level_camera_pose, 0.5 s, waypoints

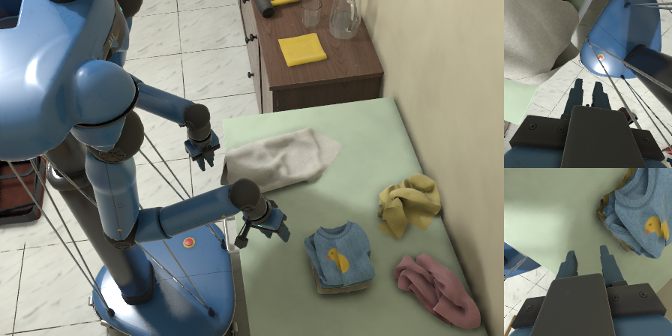R 10 1250 683, 34 94 5, 86 -29 -41, 40. L -208 1343 989, 0 100 0, -85 0 -53, 19. Base. Camera 2172, -4 81 58, 100 5 0
R502813421534594505586471459040 L448836497500600500415500447019 B500500500

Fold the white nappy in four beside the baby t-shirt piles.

R498816427528596504571482432040 L450828504503600501409503458036
